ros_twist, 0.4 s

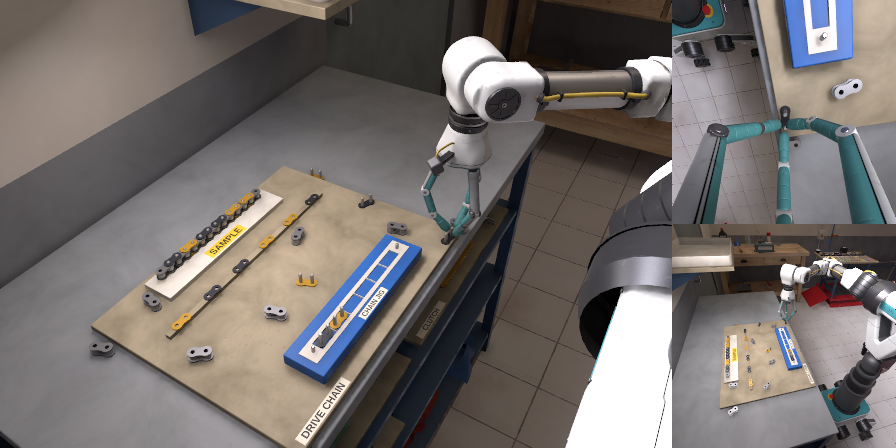R 354 -421 37, 0 0 -100, 77 -63 0, 10, tips 0 -11 200, 10 6 200, -10 5 200. Base. Camera 104 314 694, 43 -63 -65, -84 -54 -3

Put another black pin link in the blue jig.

twist: {linear: {x: 0.001, y: -0.001, z: -0.005}, angular: {x: 0.00, y: 0.00, z: 0.00}}
gripper: {position: 0.000}
thumb: {thumb_x: 0.000, thumb_y: 0.010, thumb_z: -0.004}
index: {index_x: -0.008, index_y: -0.005, index_z: -0.004}
middle: {middle_x: 0.010, middle_y: -0.005, middle_z: -0.004}
cmd_vel: {linear: {x: 0.000, y: 0.000}, angular: {z: 0.000}}
